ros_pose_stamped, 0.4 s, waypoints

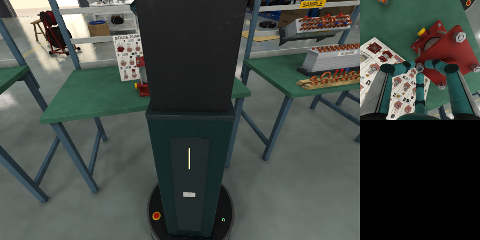R 536 229 994, -1 4 -100, -55 83 4, 26, tips 0 -21 153, 18 10 152, -19 11 152. Base. Camera -544 -9 1328, 78 7 -62, 7 -100 -3
pose: {position: {x: 0.5363, y: 0.2291, z: 0.9939}, orientation: {x: -0.290, y: 0.957, z: 0.020, w: 0.003}}
gripper: {position: 0.0259}
thumb: {thumb_x: 0.0000, thumb_y: -0.0208, thumb_z: 0.1526}
index: {index_x: 0.0182, index_y: 0.0105, index_z: 0.1521}
middle: {middle_x: -0.0190, middle_y: 0.0110, middle_z: 0.1525}
base: {forward: 0.0000, left: 0.0000, turn_left: 0.000}

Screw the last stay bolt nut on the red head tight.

pose: {position: {x: 0.5365, y: 0.2279, z: 0.9932}, orientation: {x: -0.684, y: 0.729, z: 0.017, w: -0.004}}
gripper: {position: 0.0287}
thumb: {thumb_x: 0.0000, thumb_y: -0.0223, thumb_z: 0.1523}
index: {index_x: 0.0190, index_y: 0.0109, index_z: 0.1521}
middle: {middle_x: -0.0198, middle_y: 0.0113, middle_z: 0.1524}
base: {forward: 0.0001, left: 0.0000, turn_left: 0.000}
